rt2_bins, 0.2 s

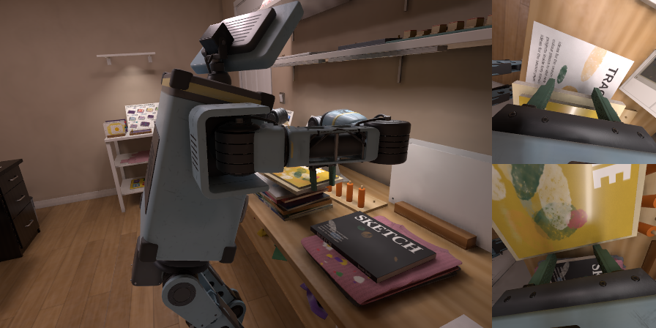R 411 -16 140, 1 -6 -100, 99 11 0, 69. L 377 281 140, -1 4 -100, 99 11 -1, 70. Base. Camera -126 -795 535, 30 90 -31, 94 -34 -7

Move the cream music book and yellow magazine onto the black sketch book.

0 129 93 127 127 129 126 93 131 92 126 128 128 128 92 128 128 128
